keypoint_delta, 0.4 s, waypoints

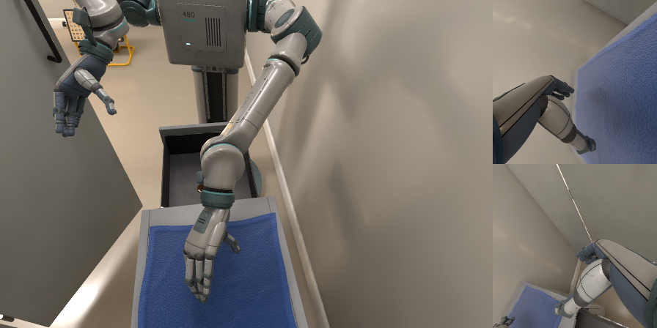R -314 390 416, 38 50 -77, -91 32 -24, 93, tips 15 -10 122, 21 103 119, 4 105 123, -13 105 119, -28 101 98. L -35 555 171, 37 84 -40, 64 9 76, 93, tips 15 10 122, 21 -103 119, 4 -105 123, -13 -106 119, -28 -102 98. Camera 1419, 4 78 62, 100 -5 0

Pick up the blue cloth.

R500500500 L502508496501499500501499499t500498500i500502501m500502500r500502500l500502501
